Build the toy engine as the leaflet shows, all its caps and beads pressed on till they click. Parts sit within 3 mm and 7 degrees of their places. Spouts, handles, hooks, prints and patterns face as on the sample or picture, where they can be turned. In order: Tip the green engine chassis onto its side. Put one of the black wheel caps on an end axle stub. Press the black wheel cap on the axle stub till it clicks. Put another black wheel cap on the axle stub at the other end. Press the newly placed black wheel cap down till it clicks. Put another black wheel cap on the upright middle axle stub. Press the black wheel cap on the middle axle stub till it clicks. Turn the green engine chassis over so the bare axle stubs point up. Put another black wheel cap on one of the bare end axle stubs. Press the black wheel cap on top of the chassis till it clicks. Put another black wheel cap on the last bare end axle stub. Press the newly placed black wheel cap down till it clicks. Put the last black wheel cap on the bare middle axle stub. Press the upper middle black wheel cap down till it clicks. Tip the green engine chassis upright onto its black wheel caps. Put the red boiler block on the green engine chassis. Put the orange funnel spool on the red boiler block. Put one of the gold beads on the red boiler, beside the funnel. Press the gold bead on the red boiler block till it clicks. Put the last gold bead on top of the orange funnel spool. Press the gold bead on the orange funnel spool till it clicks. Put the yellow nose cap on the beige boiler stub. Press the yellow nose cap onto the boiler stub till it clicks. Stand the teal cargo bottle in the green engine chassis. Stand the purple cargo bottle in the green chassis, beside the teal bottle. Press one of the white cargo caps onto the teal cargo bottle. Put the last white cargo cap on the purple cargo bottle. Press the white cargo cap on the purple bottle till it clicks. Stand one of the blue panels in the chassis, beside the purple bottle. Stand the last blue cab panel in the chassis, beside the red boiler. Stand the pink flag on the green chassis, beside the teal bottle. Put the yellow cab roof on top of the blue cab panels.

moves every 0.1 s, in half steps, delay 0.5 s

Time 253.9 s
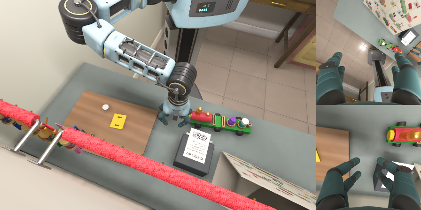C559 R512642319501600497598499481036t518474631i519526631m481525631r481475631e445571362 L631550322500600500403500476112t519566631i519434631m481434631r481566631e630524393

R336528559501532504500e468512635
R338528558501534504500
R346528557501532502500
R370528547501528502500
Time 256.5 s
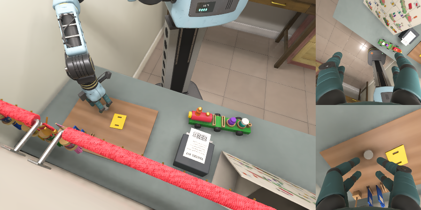C559 R444654340500600499579499439036t518474631i519526631m481525631r481475631e427575412 L630550322500600500403500476112t519566631i519434631m481434631r481566631e630524393

R501534502t500506500i500495500m500495500r500506500
R501522502t500511500i500489500m500489500r500511500
R501512504t500506500i500494500m500495500r500505500
Rt500504499i500494499m500494499r500506499
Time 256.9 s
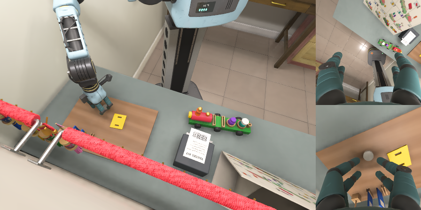C559 R444660340499600498579500439036t518474631i519526631m481525631r481475631e426575409 L630550321500600500403500476112t519566631i519434631m481434631r481566631e630524393

Rt500506497i500489496m500491496r500509496
Rt500509497i500485495m500488496r500513495
Ri500486495m500490496
Rt500509497i500485495m500493497r500508497
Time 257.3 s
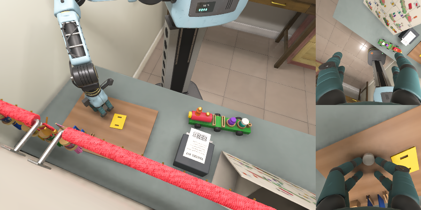C559 R444664340499600498579500439024t518481631i519521631m481518631r481482631e427576408 L630550322500600500403500476112t519566631i519434631m481434631r481566631e630524393

Rm500496499r500504499
Rt500509497
hold
hold
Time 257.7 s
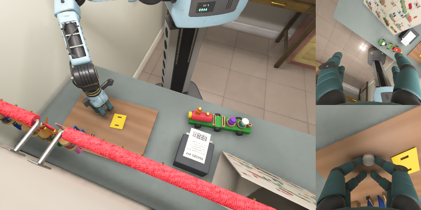C559 R444664340499600498579500439022t518481630i519520631m481509627r481492627e427576408 L631550322500600500403500476112t519566631i519434631m481434631r481566631e630524393

R509478501t500508498i500487496m500499500r500501500
R525456499t500507498i500488496m500501500r500499500
R564438494500502500500t500505499i500492498m500504501r500496501
R605432488500504500500
R638432484500506500500t500505499r500497501
R654434482500508500500
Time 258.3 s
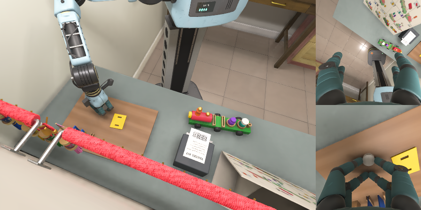C559 R444664340499600498579500439022t518482630i519520631m481507627r481494627e427576408 L630550322500600500403500476112t519566631i519434631m481434631r481566631e630524393

R661434482500508500500
R663434483500508500500
R666436484501508497500
R668438483501508497500
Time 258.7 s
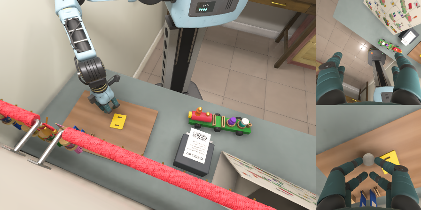C559 R457654338498600498578500438023t518481631i519520631m481510628r481490628e427575405 L630550322500600500403500476112t519566631i519434631m481434631r481566631e630524393

R671444482e572474355 Le497502497
R673452481499506498500e592470352
R673462481500508500500e606464359
R676470482499508498500
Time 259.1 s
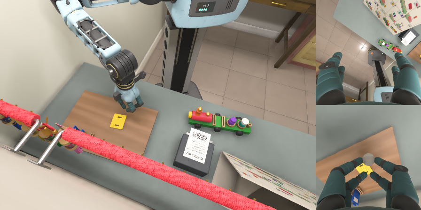C559 R482644335498600498575501434023t518481631i519520631m481511628r481490628e430574388 L630550321500600500403500476112t519566631i519434631m481434631r481566631e630524393

R678480481499508498500
R679488481499508498500
R679496481499508498500e657494412
R682502482499508496500e668496429
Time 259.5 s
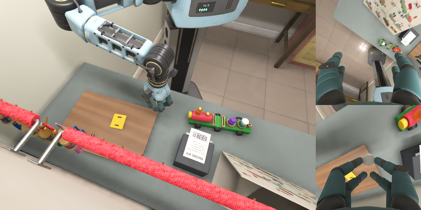C559 R509636331498600499573501431023t518481631i519520631m481511628r481490628e442570365 L631550321500600500403500476112t519566631i519434631m481434631r481566631e630523393

R682506482499508496500
R678510481499508496500
R665528482499508496500
R645550486499508496500
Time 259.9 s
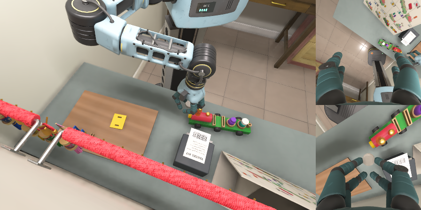C559 R536634327497600499569501428023t518481631i519520631m481511628r481490628e464567348 L631550321500600500403500476112t519566631i519434631m481434631r481566631e630523393

R601566490
R560568494
R526550496
R508528499497500499500e514512503
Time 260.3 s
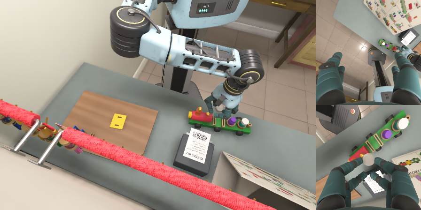C559 R564636324497600499566501425023t518481631i519520631m481511628r481490628e491568340 L631550321500600500403500476112t519566631i519434631m481434631r481566631e630524393

Re507500502
hold
hold
hold
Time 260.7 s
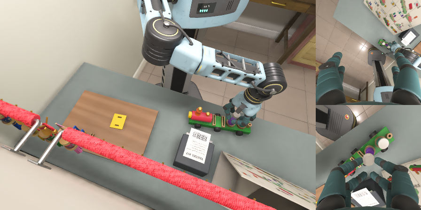C559 R577645323498600500564501423023t518481631i519520631m481511628r481490628e505574341 L631550322500600500403500476112t519566631i519434631m481434631r481566631e630524393

R498500501
hold
hold
hold
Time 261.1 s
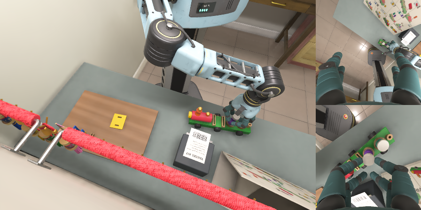C559 R577647323498600499564500423023t518481631i519520631m481511628r481490628e505574341 L631550322500600500403500476112t519566631i519434631m481434631r481566631e630523393

hold
R496500501
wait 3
R496510501t500506498i500489496m500498499r500502499
R496518501t500510496i500483494m500492497r500508497
R496524501t500512495i500480492m500489495r500510495
R496522501t500513496i500479492m500490496r500510496
R499520503m500493497r500507497
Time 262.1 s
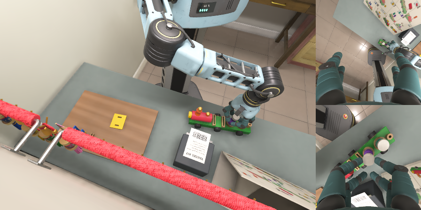C559 R577647323498600499564500424023t518481631i519520631m481511628r481490628e505574341 L631550322500600500403500476112t519566631i519434631m481434631r481566631e630523393

R499516503
R499516503
R498514501
hold
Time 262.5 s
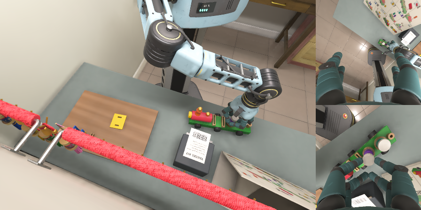C559 R576650322498600499564500423021t518482630i519520631m481506626r481494627e505576341 L631550322500600500403500476112t519566631i519434631m481434631r481566631e630523393

R498510501
hold
hold
hold
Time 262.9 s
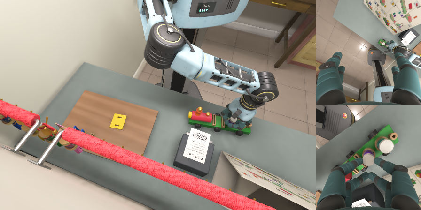C559 R576652323498600499564500423021t518482631i519519631m481506627r481494627e505577341 L631550322500600500403500476112t519566631i519434631m481434631r481566631e630523393

R498500501
R499496503t500509497i500485495m500495498r500505498
R499496503t500503499i500495498m500498499r500502499
R499496503t500499500i500501500m500501500r500499500
R499494503t500497500i500503500m500503500r500497500
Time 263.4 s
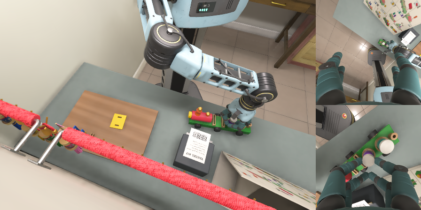C559 R576653322499600499564500424021t518482631i519519630m481506627r481494627e505578341 L631550322500600500403500476112t519566631i519434631m481434631r481566631e630524393

R498492501t500495500i500505500m500505500r500495500
R498486501t500495500i500506500m500511502r500488502
R498480501t500497500i500504500m500512503r500487503
R499474503i500500501m500511503r500488503
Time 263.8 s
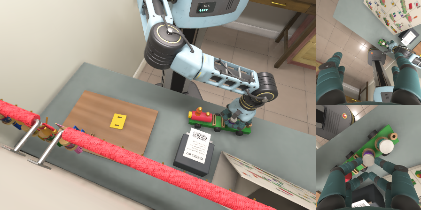C559 R577652322498600499564500423023t518481631i519520630m481507627r481493627e505577341 L631550321500600500403500476112t519566631i519434631m481434631r481566631e630524393

R499472503t500506500i500495501m500499503r500501503
Rt500512501i500489501m500492502r500509502
R498490501t500512500i500488500m500490501r500510501
R498498501t500505500i500488500m500495500r500505500
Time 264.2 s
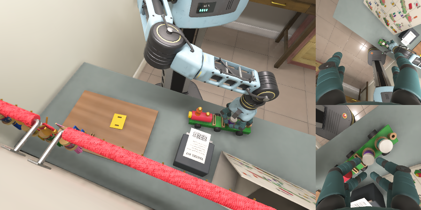C559 R576651322498600499564500424034t518476631i519526631m481516628r481484629e505577341 L631550322500600500403500476112t519566631i519434631m481434631r481566631e630524393

R498502501t500505500i500494500m500497500r500503500
R499504503t500502499i500498499m500498499r500503499
R499504503t500506498i500494497m500492497r500509497
R499504503t500501500i500498500m500499500r500501500
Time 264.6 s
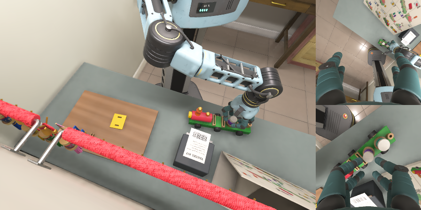C559 R577648322498600499564500424016t518485632i519518632m481514631r481487631e505575341 L631550322500600500403500476112t519566631i519434631m481434631r481566631e630523393

R498504501
R498508501
R498514501
R499518503
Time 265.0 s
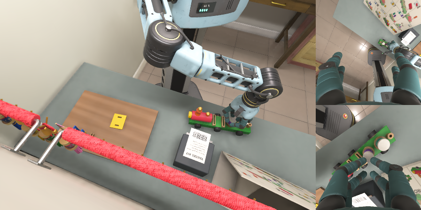C559 R577648322498600499564500424005t518490631i519511631m481510630r481491631e505575341 L631550322500600500403500476112t519566631i519434631m481434631r481566631e630523393

R499522503
R499528503
R498532501e505510502
hold
